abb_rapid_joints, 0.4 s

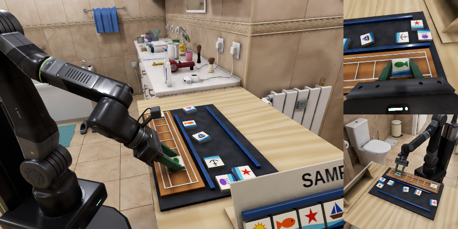R joints -2 7 102 33 34 -48, 515 31 41, 61 33 -72, 47 -88 0, 47. Torso joints 208. Base. Camera 663 -418 430, -28 85 -45, 96 28 -6
MoveAbsJ [-2.3,7.2,102.1,32.9,34.0,-47.5], vmax, fine, tool0;
g_MoveTo 46.9;
Set_torso [208.5];
Set_base [0.0,0.0,0.0];

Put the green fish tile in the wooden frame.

MoveAbsJ [-2.2,7.4,102.2,33.5,33.8,-48.2], vmax, fine, tool0;
g_MoveTo 62.2;
Set_base [-0.1,0.1,0.0];
